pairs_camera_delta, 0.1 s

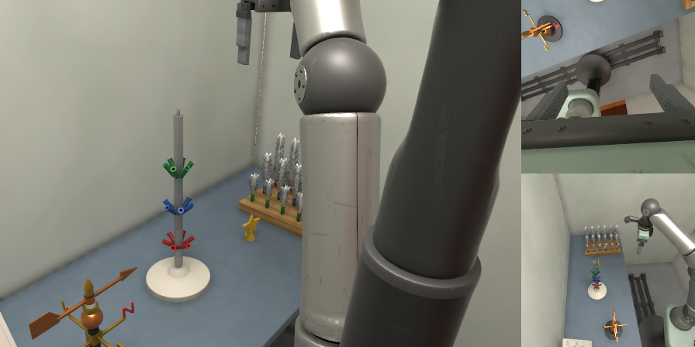R 18 -208 781, -8 89 45, 77 -23 60, 110. Base. Camera 787, 8 -89 -45

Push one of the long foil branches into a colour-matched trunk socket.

position x=+0 y=+0 z=+1 rotation rx=+0.0 ry=+0.0 rz=-0.1 | base forward=+16 left=-61 turn_left=-3.8
